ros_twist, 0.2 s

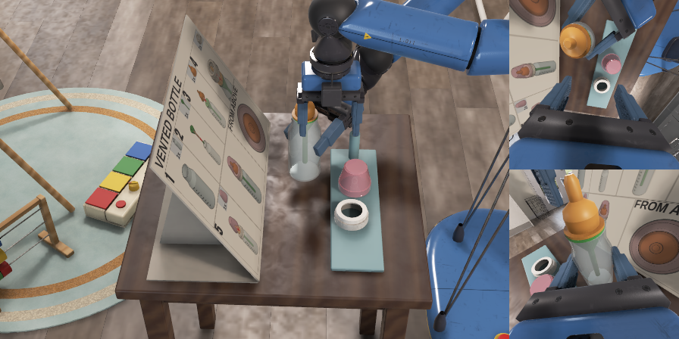R 530 71 81, 57 74 -34, 79 -61 0, 60. L 487 136 169, 0 0 -100, -100 -4 0, 80. Camera 505 1159 1011, 8 -73 -68, -100 -8 -4

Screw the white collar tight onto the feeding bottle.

right_twist: {linear: {x: 0.001, y: -0.001, z: 0.000}, angular: {x: 0.00, y: 0.00, z: 0.00}}
right_gripper: {position: 0.051}
left_twist: {linear: {x: -0.073, y: 0.114, z: -0.190}, angular: {x: 0.03, y: 0.01, z: 0.75}}
left_gripper: {position: 0.080}
